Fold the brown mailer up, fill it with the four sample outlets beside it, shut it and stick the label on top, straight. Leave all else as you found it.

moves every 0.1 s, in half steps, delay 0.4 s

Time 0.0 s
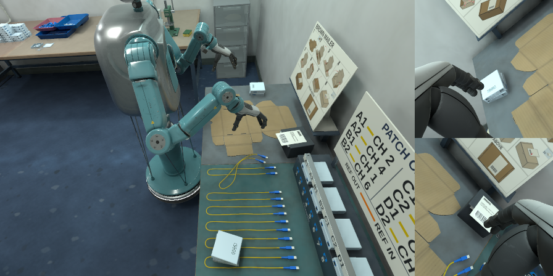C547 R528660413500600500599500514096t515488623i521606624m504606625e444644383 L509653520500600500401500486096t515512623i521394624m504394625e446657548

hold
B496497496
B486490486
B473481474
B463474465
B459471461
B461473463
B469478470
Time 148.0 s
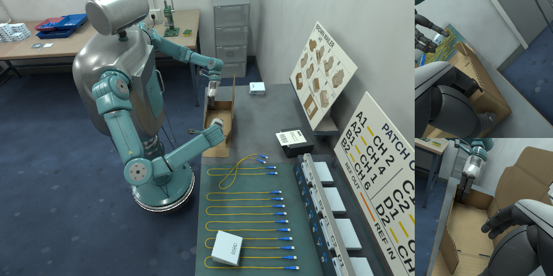C547 R490681426480593531544480588080t515499624i521594625m504594625e429651355 L490696496499600493512507599003t516458622i521440625m505440624e447655574

R519494573491488474500
R522500589493490481500
R523504600
R521508595
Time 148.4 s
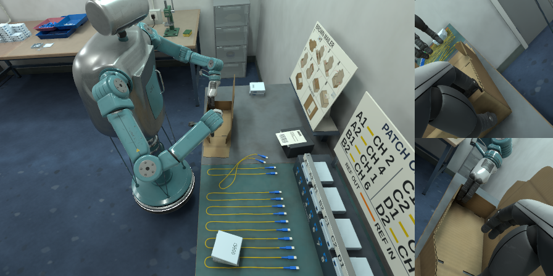C547 R495678438502598520526480594080t515499624i521594625m504594625e437654362 L490696496499600493512507599003t516458622i521440625m505440624e447655574

R513504561500500498500
hold
hold
hold
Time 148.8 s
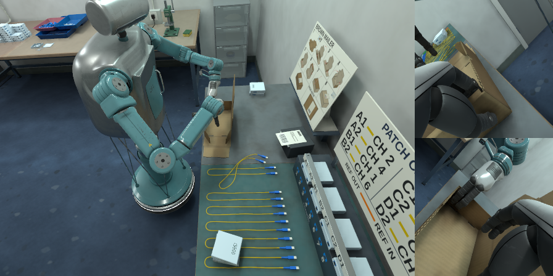C547 R500679457512598516518482597080t515499624i521594625m504594625e448657376 L490696496499600493512507599003t516458622i521440625m505440624e447655574

R500502500
hold
R498502500
hold
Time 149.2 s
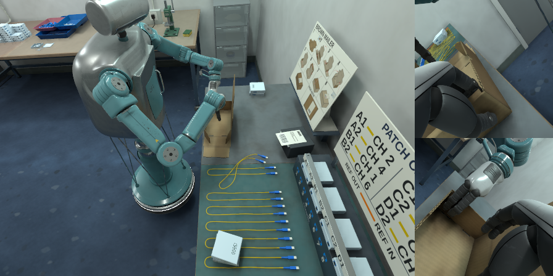C547 R501679462513598516518482597080t515499624i521594625m504594625e449658379 L490696496499600493512507599003t516458622i521440625m505440624e447655574

hold
hold
R503508531500498500500 Lt502482491i499510496m499504499
R507514562 Lt501485494i499507498m499502500
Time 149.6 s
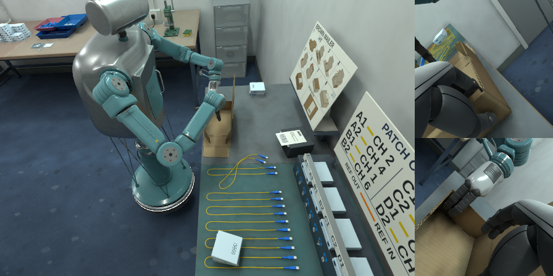C547 R501679462513598517518481597080t515499624i521594625m504594625e449658378 L490696496499600493512507599003t516458622i521440625m505440624e447655574

R509514573500498500500 Lt501488495i499505498m500501500
R507510564 Lt501490496i500504499m500501500
R505508554 Lt501492497i500504499
R504508545 Lt500493497i500503499m500501500
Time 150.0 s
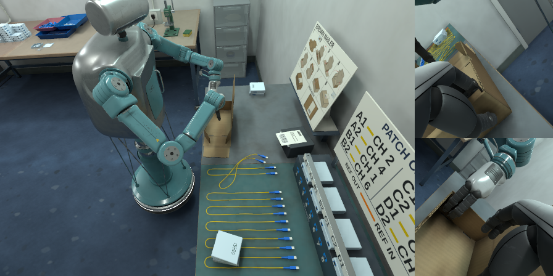C547 R501680466512598517517481597080t515499624i521594625m504594625e449658380 L490696496499600493512507599003t516458622i521440625m504439624e447655574

R503514527500500500500
R501520508 Lt500494498
R500520500
R500518498 Li500503500
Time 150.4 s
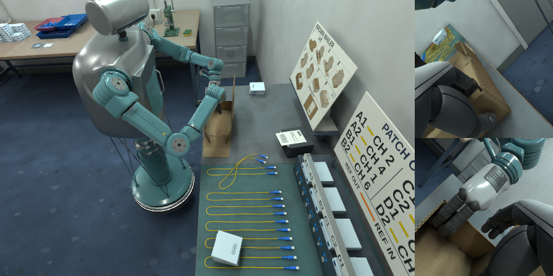C547 R502683479512598517517482597080t515499624i521594625m504594625e454660391 L490696496499600493512507599005t516458622i521439625m504438625e447655574

R500516498
R499518496
R499520494 Li500504499
R499520494i500498501 Lm500502499
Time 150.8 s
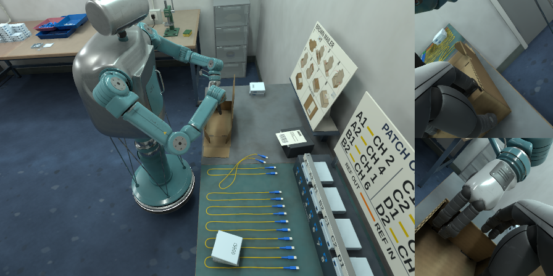C547 R503686481512598517517481597080t515499624i521595625m504594625e454661394 L490696496499600493512507599005t516459622i521438625m504438625e447655574

R499520494
Ri500496501m500497501
Ri500495501m500496501
Ri500494501m500495501
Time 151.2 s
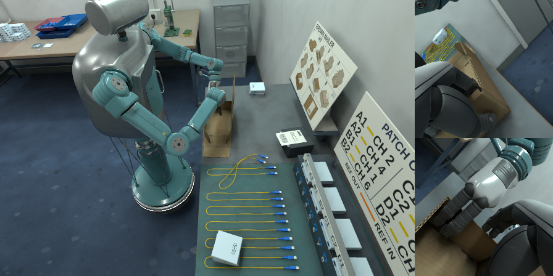C547 R503687481513597519517479596083t515499624i521597625m504597625e453661394 L490696496499600493512507599005t516458622i521438625m504438625e447655574

Ri501493501 Lt500495499i500503500
R501520494m501494501 Lt500498500i500501500m500501500
R501522494i501492501 Lt500501500i500499500m500499500
R499526492m501494501 Lt500501500m500498500
R500528490i500492501m500493501 Li500499500
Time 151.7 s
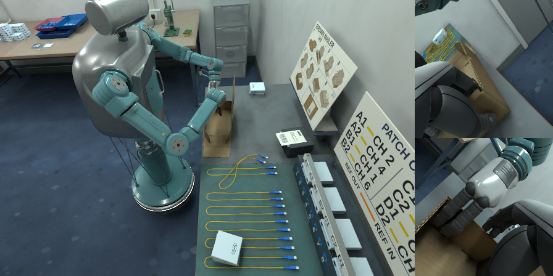C547 R503687481513597520516478596083t515499624i521598625m504597625e452662393 L490696496499600493512507599005t516458622i521438625m504438625e447655574

R498528489i500491502m500493502 Lt500501500
Rm500492502
Ri500490502 Lt500500499i500500499
R499528492i500489501m500491501
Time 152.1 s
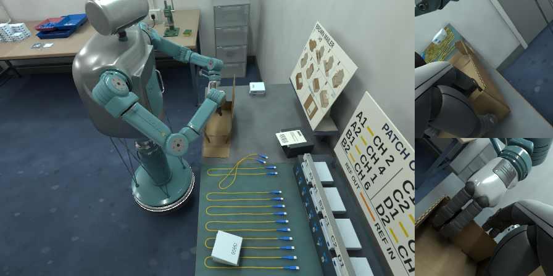C547 R503688481514597521516477596083t515499624i521597625m504597625e452662393 L490697496499600493512507599008t515460623i521437626m504437625e447655574

Rm500490500 Li500501499
Ri500489501
Ri500489501 Lm500501500
Rm501490501 Lt500508502i500499500m500502500
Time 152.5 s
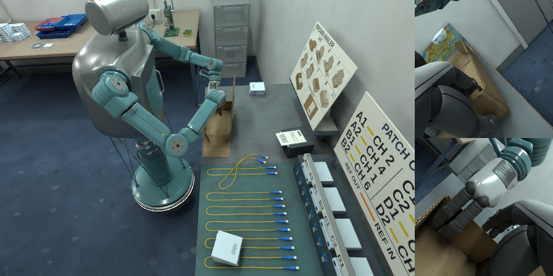C547 R503688481514597521516477596083t515499624i521597625m504597626e452662393 L490697496499600493512507599009t515461623i521436626m504436625e447655574

R500530488i501489502 Lt500504502i500501500m500501500
R500534488i501489502 Lt500499500i500504499
Lt501492498i499506498m500502499
R498534487i500488501m500489500 Lt500504500i500502500m500502500
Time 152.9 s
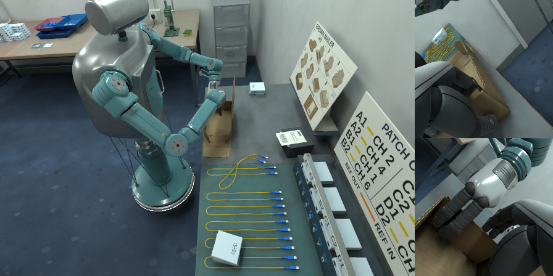C547 R503688482514597521516476596082t515499624i521595625m504596625e452662393 L490697496499600493512507599009t515460622i521436625m504436625e447655574

Ri500487501 Lt499507502
Rm500488500 Lt499509502
Lt500504501i500501501
hold
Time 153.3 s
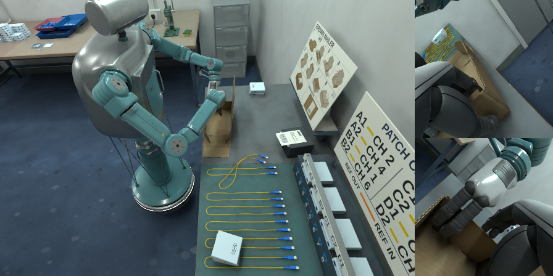C547 R503688481514597522516476596082t515499624i521596625m504596625e451662393 L490697496499600493512507599008t516460622i521438624m504437625e447655574

Ri500487501m500488500
Ri500487502
R499538486
Li499502499
Ri501486501m500487500
